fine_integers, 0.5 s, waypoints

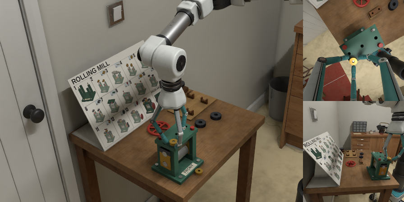R 479 99 161, 0 0 -100, -99 -10 0, 35, tips 0 -24 199, 21 12 199, -21 12 200. Base. Camera 198 1083 972, 28 -79 -54, -95 -30 -6
47898,9873,16077,23319,-21001,-18,3532,0,-2357,19928,2105,1246,19944,-2074,1237,19960,0,0,0

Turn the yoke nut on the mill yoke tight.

47882,9918,16120,31391,-1280,-1,3611,0,-2375,19933,2140,1258,19952,-2110,1250,19961,-7,10,1
